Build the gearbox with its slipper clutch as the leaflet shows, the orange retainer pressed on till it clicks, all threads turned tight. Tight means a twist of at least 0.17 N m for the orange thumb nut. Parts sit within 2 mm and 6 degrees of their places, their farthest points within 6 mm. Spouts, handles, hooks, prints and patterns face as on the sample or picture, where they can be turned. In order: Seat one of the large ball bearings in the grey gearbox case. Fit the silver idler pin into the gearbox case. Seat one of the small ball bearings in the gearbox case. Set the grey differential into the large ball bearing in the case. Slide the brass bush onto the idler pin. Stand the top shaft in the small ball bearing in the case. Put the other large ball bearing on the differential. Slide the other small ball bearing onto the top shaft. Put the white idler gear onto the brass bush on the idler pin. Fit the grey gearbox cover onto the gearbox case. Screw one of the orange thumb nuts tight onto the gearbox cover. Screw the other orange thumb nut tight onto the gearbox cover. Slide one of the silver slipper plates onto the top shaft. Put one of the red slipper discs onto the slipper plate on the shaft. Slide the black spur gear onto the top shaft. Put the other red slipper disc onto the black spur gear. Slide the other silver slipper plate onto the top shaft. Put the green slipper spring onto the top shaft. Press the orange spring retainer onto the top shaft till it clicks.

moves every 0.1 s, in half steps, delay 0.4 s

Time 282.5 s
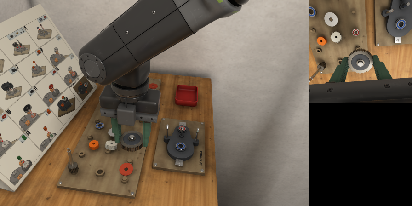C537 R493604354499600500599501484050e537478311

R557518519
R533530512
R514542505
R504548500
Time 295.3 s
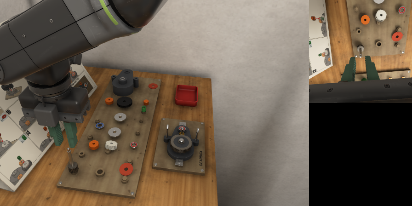C537 R457601347500600500599500485020e521487308

R504498500
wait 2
R504504500
R504514500
R504526500
R502532500
R504530500
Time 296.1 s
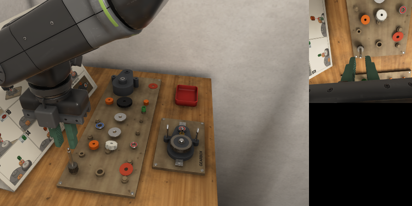C537 R457601347500600500599500485020e521487308

R504526500
R504516500
R502508498
R502502498
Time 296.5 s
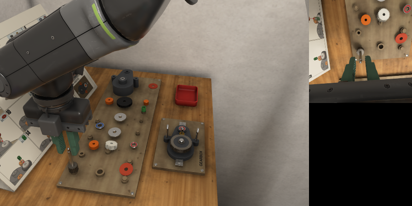C537 R457607347500600500599500485020e518489309

hold
R502498500500500500480
hold
hold
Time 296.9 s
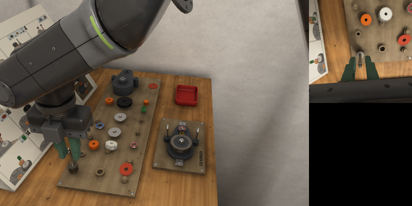C537 R457611347500600500599500485020e517491310

hold
hold
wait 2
R504486500
R506472500
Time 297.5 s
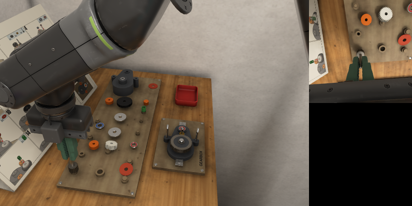C537 R457611347500600500599500485006e516491310

R521458509
R541450518
R566454532500498500500
R586462543
R595470548
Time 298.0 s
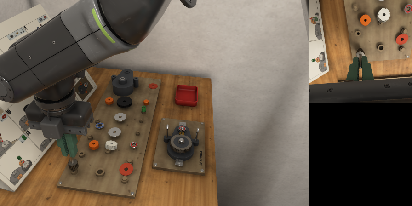C537 R458607347500600500599500485006e518490310

R597478548
R599484548
R599486548
R599488548
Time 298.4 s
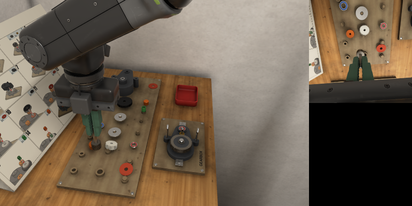C537 R473598355500600500599500485006e529483311

R599494548500498500500
R599500548
R597504548
R586512541
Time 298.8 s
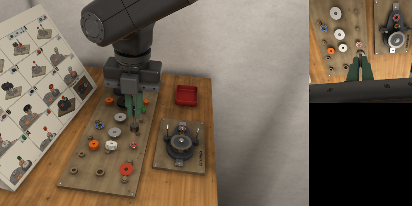C537 R494595366500600500599500485006e541477314

R568522534
R541536520
R518542507
R504536498
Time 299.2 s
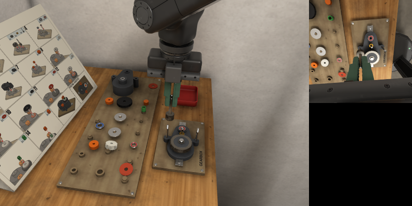C537 R515596376499600499599501486006e551474318

R500524498
R500510498
R502502498
hold
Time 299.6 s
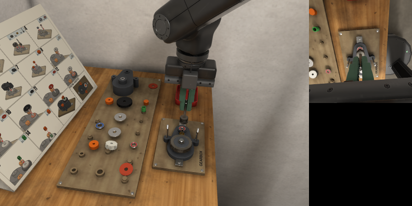C537 R522604380500600500599500486006e551476324

hold
hold
hold
R500498498
R498498498
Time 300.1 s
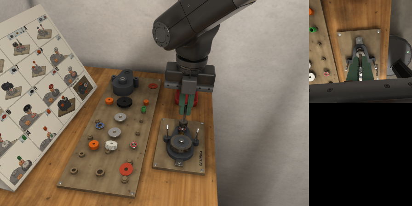C537 R522606380500600500599500486006e550478326

hold
R500500498
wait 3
R502500498
R502502498
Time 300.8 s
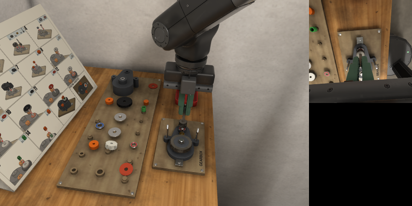C537 R522606380500600500599500486006e549478326

R502506498
R502508498
R502508498
R502506498
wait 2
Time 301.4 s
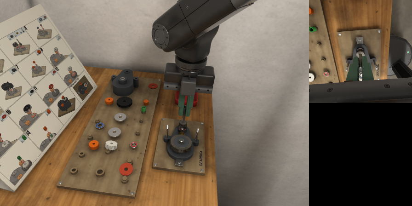C537 R522607380500600500599500486006e549478326

R500502498500500500512
hold
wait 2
R502500498
hold
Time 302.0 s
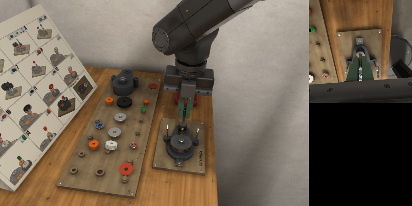C537 R522608380500600500599500486006e548478327

R502492498
R500482498
R500468498
R502454498
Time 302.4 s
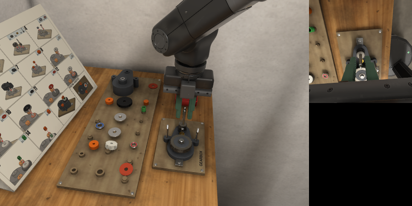C537 R522609380500600500599500486018e548479327

R492454500502498500518
R472464502502494500500
R446480505500492500500
R423494508498490500500
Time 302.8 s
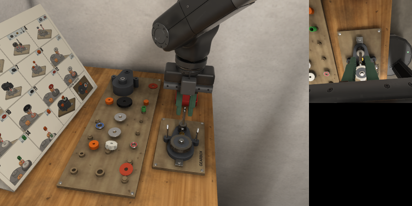C537 R522605380500600500599500486018e550477325

R407504509500488500500
R401510508500486500500
R401514506500486500500
R403520508500486500500
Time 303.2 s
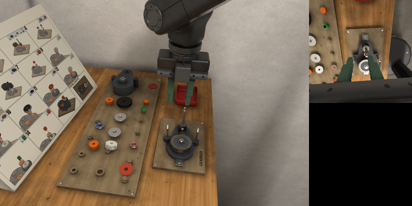C537 R516598380500600501599500490036e550476322

R405528508500486502500
R407534507500488502500
R418540505500488502500
R428548506502488502500
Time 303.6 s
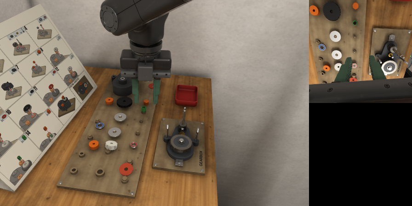C537 R495600382500600500600500500036e538482325

R446550505502490502500
R468548502500492500500
R486538501500494500500
R496526500
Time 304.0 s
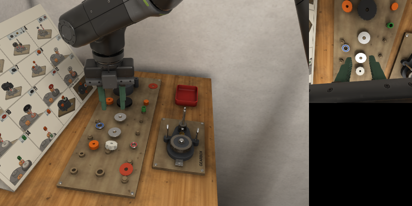C537 R473609384500600500599500511036e521496330

R502512500
R504504500
hold
hold
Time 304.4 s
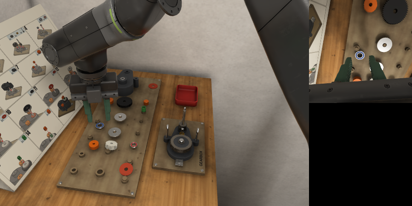C537 R466618385501600500599499516036e516501332

hold
hold
hold
R502496500
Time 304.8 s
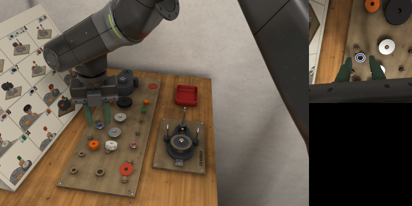C537 R466620385500600500599500516036e515502333

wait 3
R502504500
R502512500
R502516498
R504516498
R504512498
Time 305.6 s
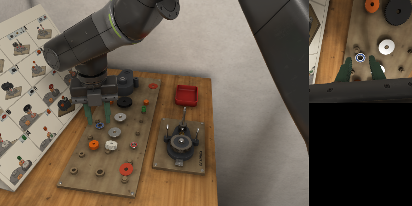C537 R466620385500600500599500516036e515502333

R502506500
hold
hold
R502498498500500502478
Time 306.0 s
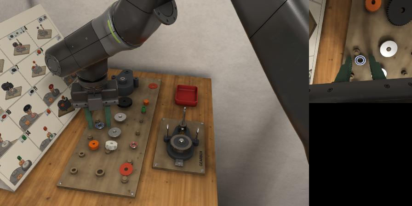C537 R466623385500600500599500516036e514504333

hold
hold
hold
hold
hold
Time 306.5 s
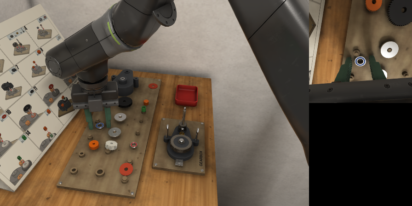C537 R466624385500600500599500516036e514504334

R502496500
R502486500
R506470498
R521454491500504500500
R541444484500508500500
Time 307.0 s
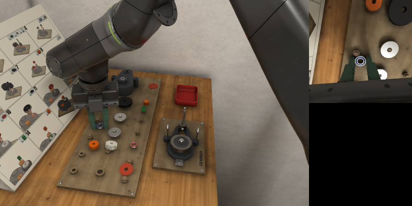C537 R466624385500600500599500516022e514504334

R568448474500512500500
R590458465500514500500
R602468462500516500500
R605476460498516498500
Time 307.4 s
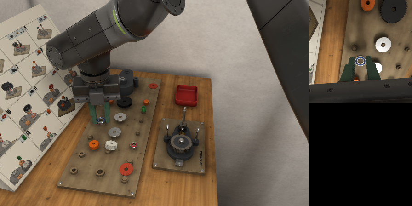C537 R470615384500600500599500513022e519497331

R605484458498516498500
R605490460500516500500
R603496460500516500500
R594504461500514498500
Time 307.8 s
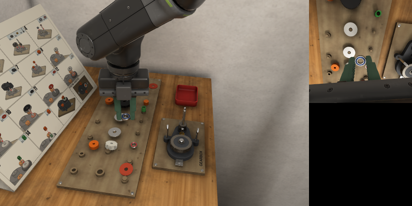C537 R488608377499600500600501503022e530487326

R576516470500512498500
R555522479500510500500
R531524488
R512520495500502500500
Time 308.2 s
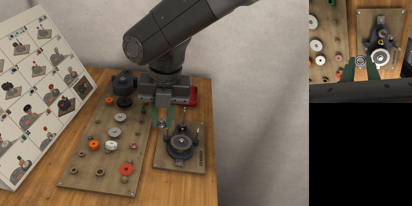C537 R510607368499600500600501491022e543478320

R502512498
hold
hold
R502498498
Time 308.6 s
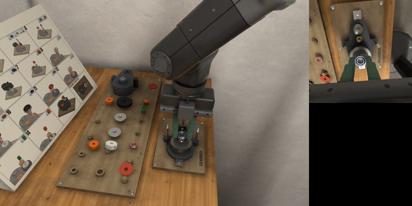C537 R520612364500600500599500485022e547476319

hold
R502500498
R500502498
R500504498
R500506500
R502506500
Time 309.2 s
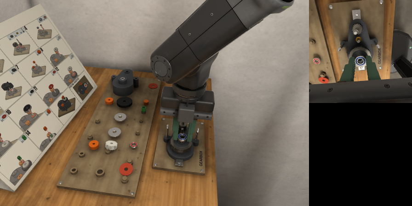C537 R520613364500600500599500485022e546477320

R502508498
R502506498
R502506500
hold
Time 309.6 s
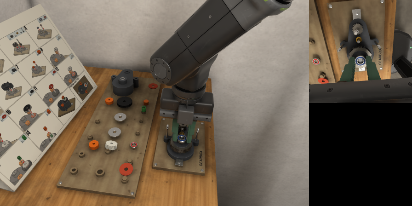C537 R520614364500600500599500485022e545477321

hold
hold
hold
R502500498
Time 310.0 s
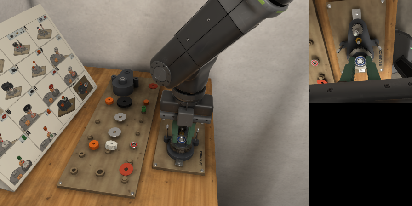C537 R520615364500600500599500485022e544478321

hold
R500502498
hold
hold
hold
R500500500
hold
hold
R502500498
R502500498500500500510
R502500498500500500509
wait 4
R500494500
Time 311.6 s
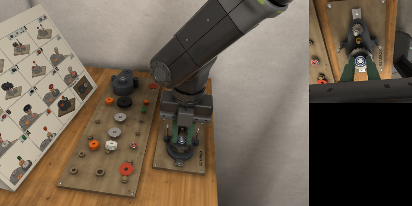C537 R520615364500600500599500485022e544478321

R502484498
R494474498
R478466501
R454466503
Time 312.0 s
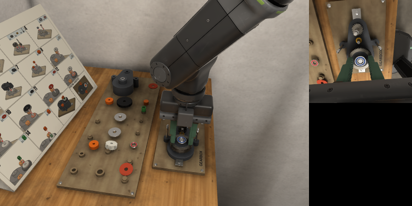C537 R520615364500600500599500485031e544478321

R426482504
R408500505
R405516506
R420528505
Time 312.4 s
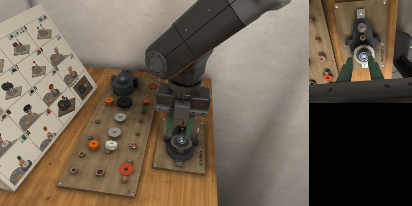C537 R516609364500600500599500485031e546476319

R446534503
R468534500
R486526499
R498516500
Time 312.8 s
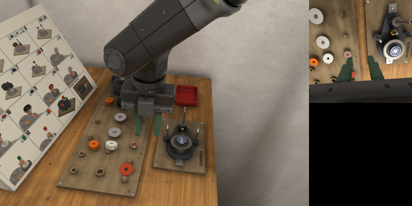C537 R497611366500600500599500485031e537480319

R502506500
hold
hold
R502510500
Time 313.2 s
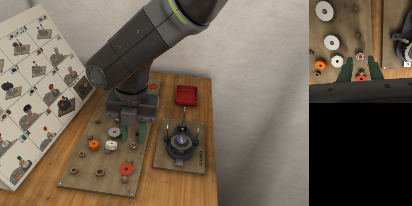C537 R490617366500600500599500485031e529486322

R502518500
R502520500
R502514498
hold
hold
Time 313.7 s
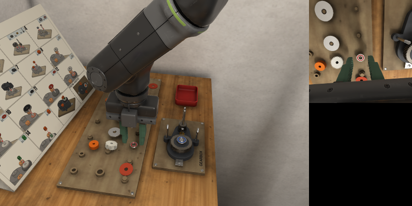C537 R490619366500600500599500485031e528487323

R502498500500500500478
hold
hold
hold
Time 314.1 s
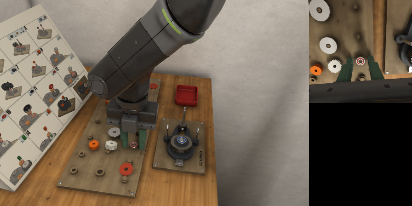C537 R490622366500600500599500485031e526489324

hold
hold
hold
R502488498
R504474500
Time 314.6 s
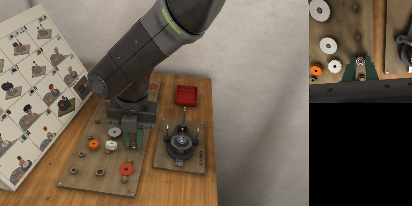C537 R490622366500600500599500485018e526489324

R510450503
R518432507
R539424514
R559428523
R574440532
R584454535
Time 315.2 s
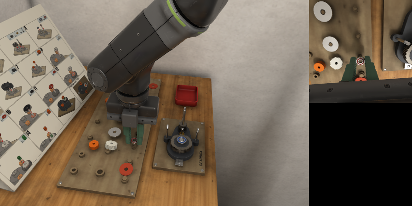C537 R491617366500600500599500485018e530486322

R584468535
R578482533
R565496526
R549506519
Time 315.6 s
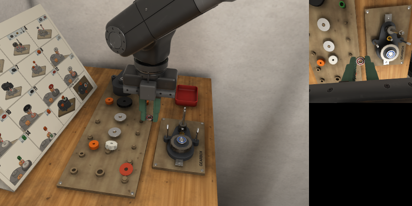C537 R504601372499600500599501485018e546476319

R527514510
R512516503
R502510500
hold
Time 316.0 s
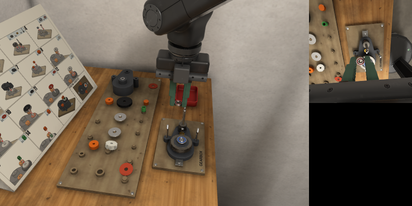C537 R519597378499600500599501485018e552475320

hold
hold
hold
R502500498
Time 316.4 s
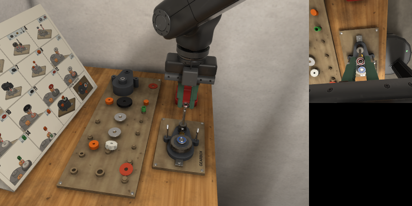C537 R522600380500600500599500485018e552475322

R502502498
R500506498
R500508498
R502512498
R502516498
R502518498
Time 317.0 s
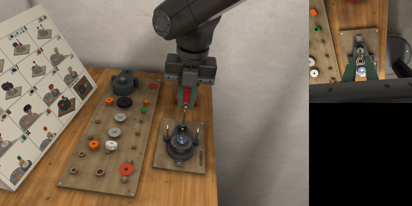C537 R522601380500600500599500485018e552475322

R500520498
R502520498
R502520498
R502520498
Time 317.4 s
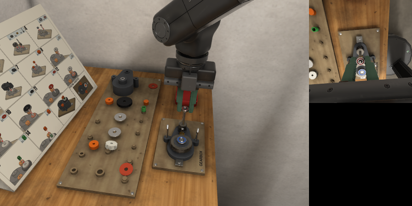C537 R522604380500600500599500485018e551476324

R500518498
R500518500
R502520498
R502518498
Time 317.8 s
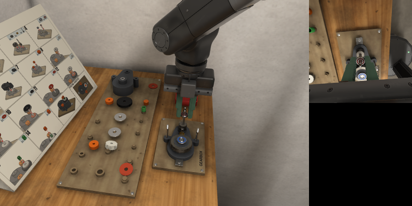C537 R522609380500600500599500485018e548478326

R500516498
R502512498
R502506498
hold
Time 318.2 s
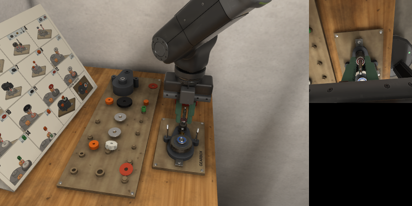C537 R522613380500600500599500485018e546480329

hold
R502500498500502500510
R502500498500502500508
hold
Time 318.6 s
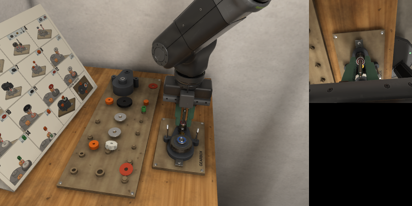C537 R522615380500600500599500485018e545481330

hold
hold
hold
R500492500
R500482500
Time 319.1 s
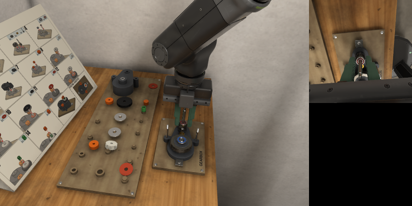C537 R522615380500600500599500484028e545481330

R502462498
R502440498
R500430498500500500510
R500436498
